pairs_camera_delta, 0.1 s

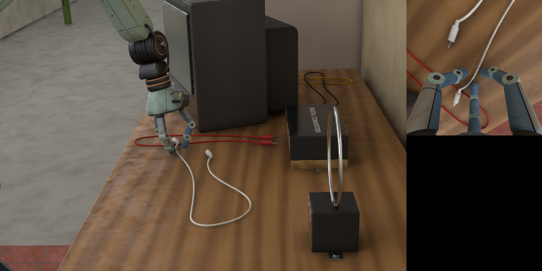R -69 26 1502, 25 94 21, -95 28 -12, 27, tips 0 -22 146, 19 11 147, -18 10 146. Base. Camera 569, -6 -93 -35

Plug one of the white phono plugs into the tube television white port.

position x=+0 y=+4 z=+1 rotation rx=-0.1 ry=+0.0 rz=-0.1 grip=+2 thumb thumb_x=+0 thumb_y=+0 thumb_z=+1 index index_x=+0 index_y=+0 index_z=+0 middle middle_x=-1 middle_y=+1 middle_z=+1 | base forward=+0 left=+0 turn_left=+0.0
